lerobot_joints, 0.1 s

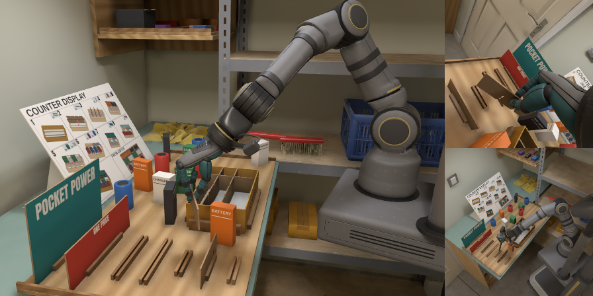R joints -2 27 58 110 -76 33 74, 380 376 137, 6 4 -100, 82 57 7, 0, tips 12 32 104, 14 43 105, 6 37 56. Torso joints 513. Base. Camera 5 933 461, 46 -83 -32, -87 -48 1
{"j1.pos": -2.4, "j2.pos": 27.5, "j3.pos": 58.4, "j4.pos": 110.2, "j5.pos": -76.0, "j6.pos": 33.3, "j7.pos": 74.1, "grip.pos": 0, "thumb_x.pos": 12.5, "thumb_y.pos": 31.6, "thumb_z.pos": 104.0, "index_x.pos": 14.0, "index_y.pos": 43.0, "index_z.pos": 105.5, "middle_x.pos": 5.7, "middle_y.pos": 36.8, "middle_z.pos": 55.9, "t1.pos": 512.9, "forward.pos": 0.0, "left.pos": 0.0, "turn_left.pos": 0.0}

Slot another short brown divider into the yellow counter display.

{"j1.pos": 25.9, "j2.pos": 34.6, "j3.pos": 79.1, "j4.pos": 114.4, "j5.pos": -61.2, "j6.pos": 25.9, "j7.pos": 32.7, "grip.pos": 0, "thumb_x.pos": 12.9, "thumb_y.pos": 36.9, "thumb_z.pos": 102.4, "index_x.pos": 14.8, "index_y.pos": 37.3, "index_z.pos": 103.6, "middle_x.pos": 5.7, "middle_y.pos": 36.8, "middle_z.pos": 55.7, "t1.pos": 512.4, "forward.pos": 0.1, "left.pos": -0.2, "turn_left.pos": 0.0}
